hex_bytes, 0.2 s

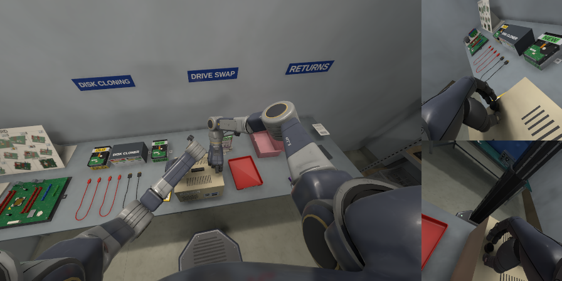R 41 677 353, 0 100 0, 0 0 -100, 27, tips 15 26 124, 24 68 125, 6 68 125, -10 41 62, -21 40 57. L -174 678 319, 0 100 0, 100 0 6, 24, tips 16 -28 124, 23 -67 125, 6 -66 124, -10 -43 56, -22 -42 51. Base. Head -10 52. Camera 1677, 0 79 61, 100 0 0

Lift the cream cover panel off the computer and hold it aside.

8017FE763800800800B768008008008008008008008008008027FE8127FC7FC81080C812761800800800B9E7F18187FF8008008008007F080080080D8337FF80F828800800800800800
